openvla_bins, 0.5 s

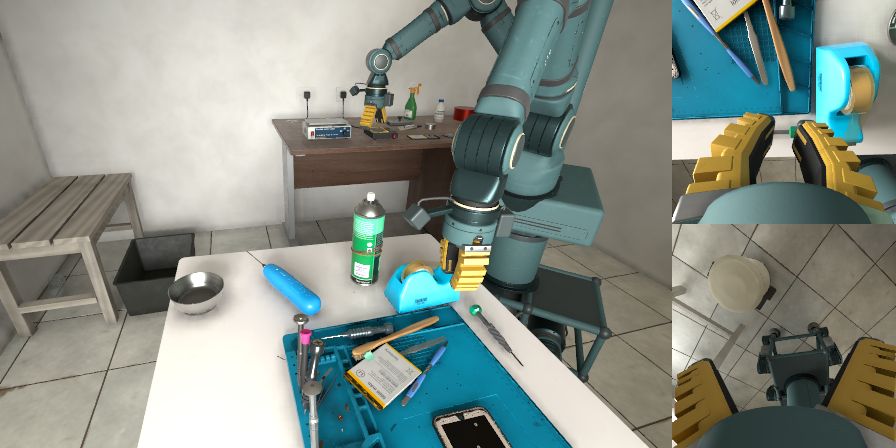R 124 -325 1171, -3 89 46, 48 -39 78, 87. L 185 74 536, -3 89 46, -7 -46 88, 19. Camera 415, 3 -89 -46

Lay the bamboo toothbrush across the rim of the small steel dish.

128 128 128 128 128 128 254 95 141 121 129 68 98 52
